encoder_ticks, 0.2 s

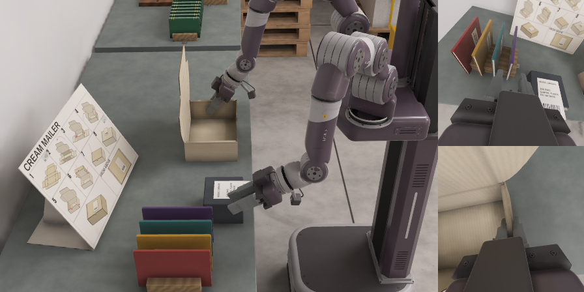R joints -6 29 45 92 10 -20 -4, 521 -148 46, 56 0 -83, 0 -100 0, 13. L joints 55 38 17 114 -62 -54 11, 442 465 149, 86 -1 -50, 0 -100 1, 35. Torso joints 713. Base. Camera 439 1547 1103, 3 -81 -58, -100 -1 -3
1979,2382,2555,3096,2158,1820,2006,13,2676,2480,2246,3346,1347,1430,2176,35,713,0,0,2048

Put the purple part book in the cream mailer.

1979,2381,2556,3096,2155,1819,2009,0,2676,2480,2246,3346,1348,1430,2175,35,714,0,0,2048
